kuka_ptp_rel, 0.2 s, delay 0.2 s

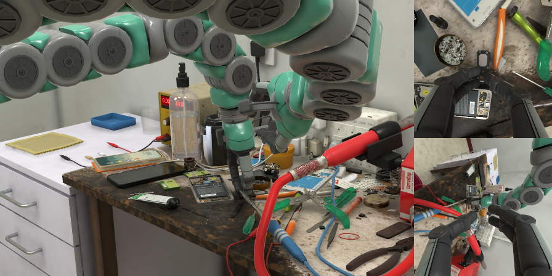R joints -3 11 30 21 19 19 -111, 687 -175 229, 38 82 -42, 18 38 91, 18, tips 0 -18 145, 12 17 147, -12 17 147. L joints -10 29 -2 0 0 30 70, 864 26 20, 11 -3 -99, -56 -83 -4, 5, tips 0 9 145, 12 -13 147, -12 -12 146. Camera -94 -848 505, 67 69 -28, 70 -71 -4

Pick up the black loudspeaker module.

R: PTP_REL {A1 -0.07, A2 0.03, A3 0.00, A4 -0.03, A5 0.04, A6 0.03, A7 -0.01}
R: GRIP(17.8)
L: PTP_REL {A1 5.05, A2 -2.32, A3 -3.05, A4 2.98, A5 5.23, A6 -2.79, A7 -0.13}
L: GRIP(0.0)
L: SET_index({index_x 0.0, index_y 0.7, index_z -1.1})
